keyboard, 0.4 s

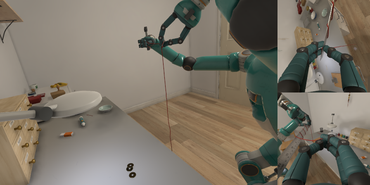R 31 6 829, -19 5 -98, -98 0 19, 0, tips 0 3 143, 12 0 145, -12 -2 145. L 93 8 586, -66 68 32, 72 70 2, 0, tips 0 6 144, 12 -4 146, -12 -6 147. Camera 395, -4 30 95, 99 13 0

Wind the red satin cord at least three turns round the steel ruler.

-
